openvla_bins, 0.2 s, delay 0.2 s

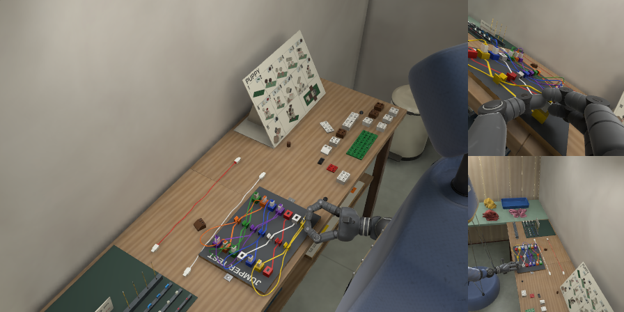R 233 207 1790, -95 -9 29, 19 -93 32, 0, tips 0 -10 160, 15 3 156, -15 14 162. Base. Camera 1445, -1 -72 -69

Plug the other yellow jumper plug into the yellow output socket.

127 126 125 128 128 128 0 128 128 128 128 128 128 128 128 128 128 128 128
